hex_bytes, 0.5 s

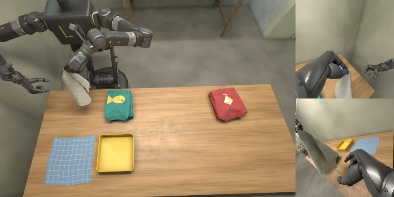R -629 851 487, 85 44 29, 32 -1 -95, 35, tips 15 12 125, 15 81 125, 6 43 74, -10 40 66, -22 40 59. L -413 656 474, -72 69 3, 22 18 96, 0, tips 15 -41 125, 17 -51 125, 7 -45 63, -10 -43 56, -22 -42 51. Base. Camera 1074, -1 91 42, 100 1 0

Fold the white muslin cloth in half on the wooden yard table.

7E88038087D882682FA0E800800800800800800800800800800800800800800800800800800800800800FFF800800800800800800800800800800800800800800800800800800
